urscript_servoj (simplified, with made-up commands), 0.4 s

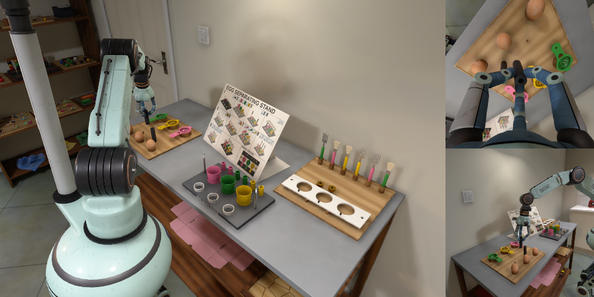R joints -51 50 64 1 52 32, 410 551 976, 5 20 -98, 95 30 11, 15, tips 0 -16 146, 14 8 146, -13 7 146. Torso joints 309. Base. Camera -199 -613 1596, 58 60 -55, 71 -70 -2
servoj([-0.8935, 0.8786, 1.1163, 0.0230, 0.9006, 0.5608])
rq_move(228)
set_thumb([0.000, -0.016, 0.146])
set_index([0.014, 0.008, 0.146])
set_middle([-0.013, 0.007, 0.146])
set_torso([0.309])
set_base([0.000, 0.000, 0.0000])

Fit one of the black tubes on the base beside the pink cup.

servoj([-0.7895, 0.6771, 1.4442, 0.0686, 0.8090, 0.3300])
rq_move(254)
set_thumb([0.000, -0.004, 0.140])
set_index([0.000, -0.001, 0.138])
set_middle([0.002, -0.001, 0.137])
